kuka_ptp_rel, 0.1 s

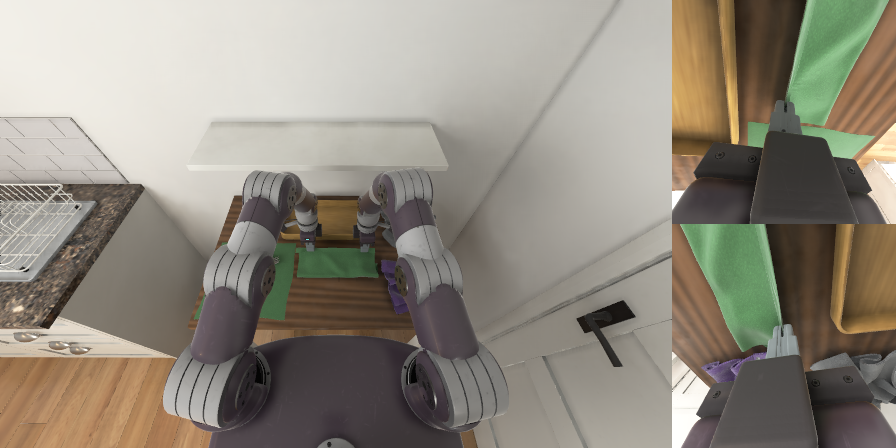R joints -11 73 -16 93 -1 34 -79, 511 -106 56, -6 -2 -100, 100 1 -6, 2. L joints -11 66 0 82 1 38 -80, 513 95 57, -9 0 -100, -100 0 9, 2. Torso joints 807. Base. Head 0 52. Camera 20 0 836, 61 0 -79, 0 -100 0

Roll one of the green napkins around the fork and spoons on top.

R: PTP_REL {A1 0.08, A2 0.94, A3 -0.10, A4 -1.47, A5 -0.01, A6 0.62, A7 -0.08}
R: GRIP(2.9)
L: PTP_REL {A1 0.05, A2 1.12, A3 -0.33, A4 -1.49, A5 -0.03, A6 0.70, A7 -0.01}
L: GRIP(2.9)
